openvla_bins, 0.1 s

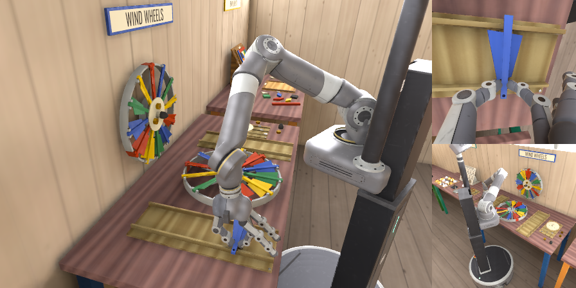R 59 293 915, 11 90 42, 95 3 -31, 7, tips 0 -16 175, 30 118 162, 0 15 177, -30 117 163. Base. Camera 1520, 2 -89 -46

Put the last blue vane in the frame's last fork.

128 128 128 128 128 128 0 128 126 129 128 126 130 128 131 130 128 126 129 128 128 128
